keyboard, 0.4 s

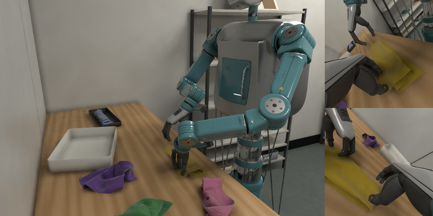R 53 465 1077, 0 100 0, -96 0 -28, 48, tips 14 16 124, 21 78 125, 4 78 126. L 62 517 882, 0 100 0, 29 0 -96, 36, tips 15 -21 124, 21 -71 125, 4 -73 125. Base. Camera 532, -1 29 96, 100 2 0

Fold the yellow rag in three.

L> f1 x15 thumb 1 -11 -2 index 0 8 -1 middle 0 3 -1
